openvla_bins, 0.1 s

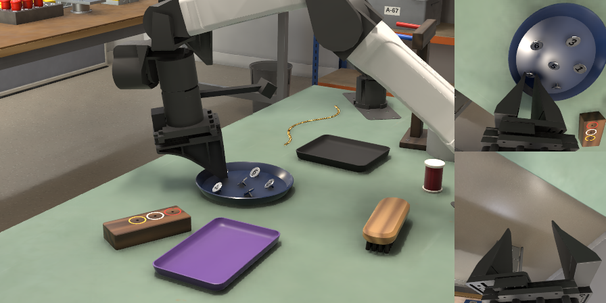R -37 -190 1494, 2 95 32, 7 32 -95, 75. L -8 27 1183, 13 91 40, 10 39 -91, 17. Camera 448, -1 -94 -34

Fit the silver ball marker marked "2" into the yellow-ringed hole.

128 128 128 128 128 128 255 129 126 127 127 126 126 25
